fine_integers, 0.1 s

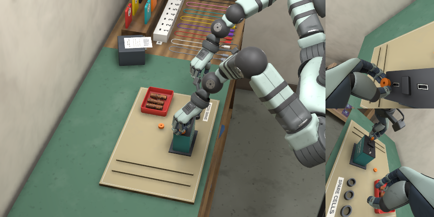R 464 -197 998, -1 0 -100, 58 81 0, 13, tips 12 22 104, 13 57 106, 6 37 62, -8 34 55. L 480 43 965, 0 -1 -100, -73 -69 1, 16, tips 13 -25 104, 19 -53 105, 5 -53 104, -8 -34 52. Base. Camera 265 1357 2236, 16 -73 -66, -97 -23 2
46358,-19703,99795,-9574,-29828,-22,1273,1245,2154,10423,1295,5692,10554,561,3681,6212,-817,3378,5502,47954,4302,96523,28745,-12421,95,1564,1333,-2499,10417,1948,-5339,10497,529,-5306,10437,-822,-3391,5181,0,0,0

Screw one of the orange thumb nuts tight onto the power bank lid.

46324,-19646,99823,-9577,-29832,-4,1208,1261,2180,10428,1290,5677,10549,555,3608,6169,-815,3378,5512,47982,4426,96484,25327,-18482,51,76,1376,-3290,10217,1885,-4880,10360,538,-5054,10356,-823,-3390,5095,-17,-11,0
